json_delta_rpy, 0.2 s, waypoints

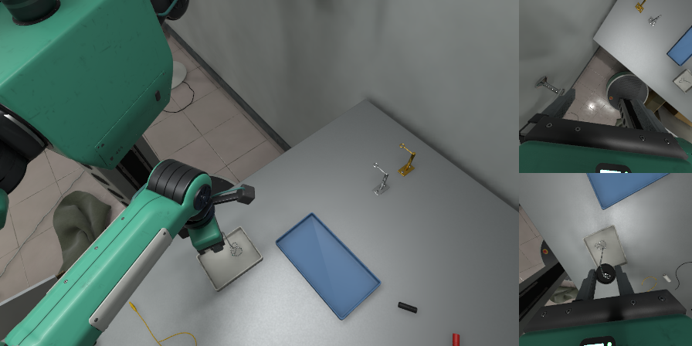R 397 -139 143, 0 0 -100, 76 -65 0, 35. L 402 376 402, 0 0 -100, 0 -100 0, 110. Camera 651 -267 744, -34 42 -84, 88 46 -12

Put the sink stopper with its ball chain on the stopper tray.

{"right": {"position": {"x": -1.6, "y": -2.5, "z": -53.2}, "rotation": {"roll": 0.1, "pitch": -0.2, "yaw": 0.0}, "grip": 0.25}, "left": {"position": {"x": 0.2, "y": 0.0, "z": 0.3}, "rotation": {"roll": 0.0, "pitch": -0.1, "yaw": 0.0}}}
